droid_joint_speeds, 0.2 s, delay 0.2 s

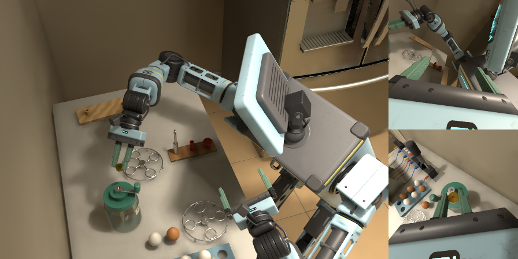R joints 148 71 -94 107 -83 55 8, 594 -314 249, 66 41 -63, 52 -86 -1, 25. L joints 95 12 -14 105 -60 85 0, 409 44 368, -40 -91 -7, -86 35 36, 110. Torso joints 304. Base. Camera 954 520 1372, -42 -53 -74, -77 64 -1

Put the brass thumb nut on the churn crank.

[-0.10, -0.25, -0.03, -0.14, -0.15, -0.09, 0.11, 1.00, 0.00, 0.00, 0.00, 0.00, 0.00, 0.00, 0.00, 0.00, 0.000, 0.000, 0.000, 0.00]
